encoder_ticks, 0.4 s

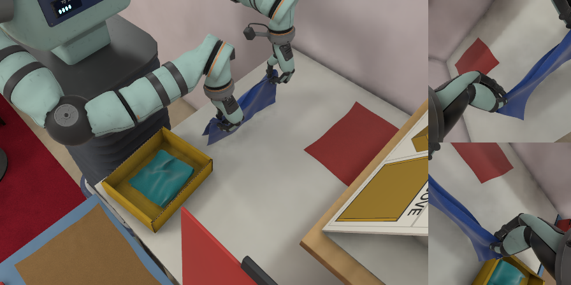R joints 68 10 -61 81 87 -115 114, 434 81 134, -41 1 -91, 91 -1 -41, 0, tips 13 28 104, 19 39 105, 3 38 105. L joints 29 43 -16 109 94 -131 81, 434 275 147, -41 0 -91, -91 2 41, 0, tips 13 -36 103, 18 -48 104, 3 -49 104. Torso joints 313. Base. Camera 773 -317 780, -40 43 -81, 74 67 -1
2823,2165,1349,2968,3039,742,3344,0,13,28,104,19,39,105,3,38,105,2382,2539,1863,3293,3116,554,2972,0,13,-36,103,18,-48,104,3,-49,104,313,0,0,2048

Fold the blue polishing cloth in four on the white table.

2808,2163,1332,3000,3087,715,3394,0,15,43,100,17,31,100,4,33,103,2356,2579,1846,3336,3187,528,3034,0,14,-44,100,17,-42,102,3,-46,103,314,0,0,2048
